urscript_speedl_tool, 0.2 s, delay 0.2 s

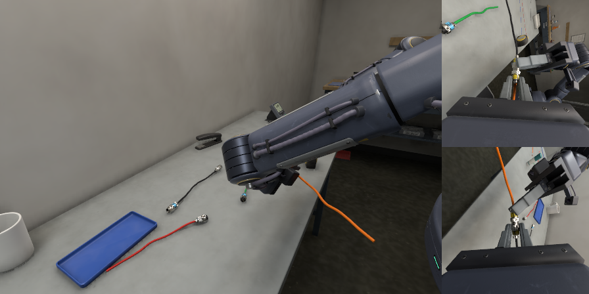R 171 280 542, -66 59 -46, -64 -76 -7, 17. L 168 279 497, 59 47 66, 51 -85 14, 14. Camera 1275, -1 40 92, 100 2 0

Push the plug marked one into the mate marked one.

speedl(in_tool([0.000, 0.000, 0.000, 0.00, 0.00, 0.00]), a=5) # right
rq_move(255) # right
speedl(in_tool([-0.002, 0.001, -0.001, 0.00, 0.00, 0.00]), a=5) # left
rq_move(188) # left
